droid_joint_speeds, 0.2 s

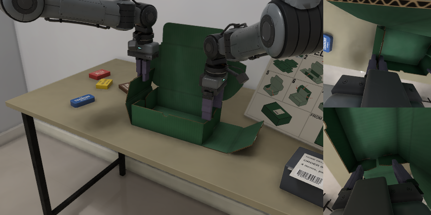R joints -10 16 -34 92 -26 -73 -29, 273 -114 87, 1 0 -100, 100 0 1, 85. L joints -20 10 -24 107 4 -85 22, 273 145 148, 0 1 -100, 1 -100 -1, 10. Torso joints 686. Base. Camera -551 -374 522, 79 42 -45, 48 -88 2

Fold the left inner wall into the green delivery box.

[0.00, 0.00, 0.00, 0.00, 0.00, 0.00, 0.00, 0.09, 0.11, 0.02, -0.20, -0.08, 0.07, -0.05, 0.13, 0.68, 0.000, 0.000, 0.000, 0.00]
